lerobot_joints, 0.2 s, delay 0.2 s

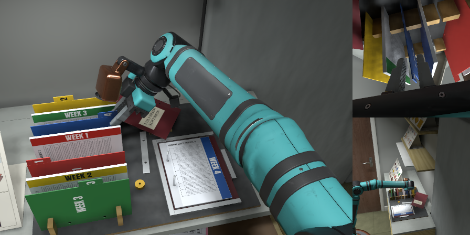R joints 34 12 92 42 74 -94, 751 -288 950, 42 49 -76, -75 66 0, 20. Base. Camera 294 136 1572, 38 -59 -71, -81 -58 5
{"j1.pos": 33.7, "j2.pos": 12.0, "j3.pos": 91.9, "j4.pos": 41.7, "j5.pos": 74.5, "j6.pos": -93.6, "grip.pos": 18, "forward.pos": 0.0, "left.pos": 0.0, "turn_left.pos": 0.0}

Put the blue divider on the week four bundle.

{"j1.pos": 33.7, "j2.pos": 12.1, "j3.pos": 91.8, "j4.pos": 41.6, "j5.pos": 74.6, "j6.pos": -93.6, "grip.pos": 0, "forward.pos": -0.1, "left.pos": 0.3, "turn_left.pos": 0.0}
